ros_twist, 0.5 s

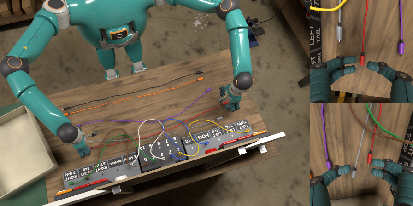R 595 -288 37, -4 -1 -100, 100 6 -4, 42, tips 0 -31 130, 12 28 131, -12 28 131. L 601 406 32, 0 0 -100, -99 -14 0, 22, tips 0 20 130, 12 -19 131, -12 -19 131. Base. Camera 884 -59 1110, -33 12 -94, 30 95 1

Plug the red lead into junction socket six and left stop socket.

right_twist: {linear: {x: 0.033, y: 0.022, z: -0.014}, angular: {x: 0.00, y: -0.05, z: 0.03}}
right_gripper: {position: 0.027}
right_thumb: {thumb_x: 0.000, thumb_y: 0.009, thumb_z: 0.001}
right_index: {index_x: 0.000, index_y: -0.012, index_z: 0.001}
right_middle: {middle_x: 0.000, middle_y: -0.010, middle_z: 0.000}
left_twist: {linear: {x: 0.000, y: 0.000, z: 0.000}, angular: {x: 0.00, y: 0.00, z: 0.00}}
left_gripper: {position: 0.022}
left_thumb: {thumb_x: 0.000, thumb_y: 0.000, thumb_z: 0.000}
left_index: {index_x: 0.000, index_y: 0.000, index_z: 0.000}
left_middle: {middle_x: 0.000, middle_y: 0.000, middle_z: 0.000}
cmd_vel: {linear: {x: 0.000, y: 0.000}, angular: {z: 0.000}}
